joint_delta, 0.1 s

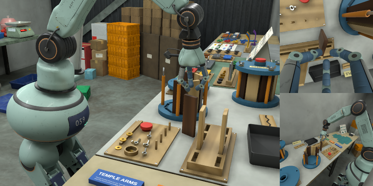R joints -4 21 98 10 49 -56, 500 70 195, 6 14 -99, 59 79 15, 21, tips 0 -19 145, 15 9 144, -16 9 144. Torso joints 271. Base. Camera 698 -905 516, -36 87 -33, 92 38 0

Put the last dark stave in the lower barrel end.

R471519467409543487512t500495502i505504503m495503503 B500500500
